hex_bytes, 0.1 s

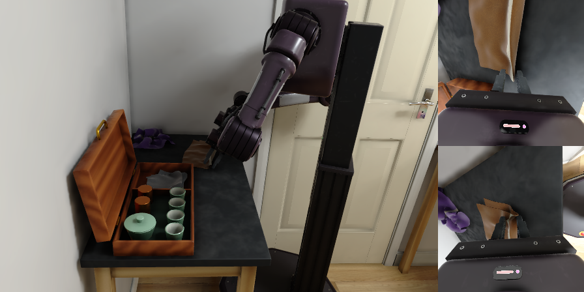R 28 575 1314, -42 90 5, 90 43 -12, 24. L 2 576 1110, -42 91 5, 90 42 -12, 24. Base. Camera 600, 3 41 91, 100 -6 0

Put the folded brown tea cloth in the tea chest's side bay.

7FF7FB7FB800800800C888017FB800800800800C89800800800
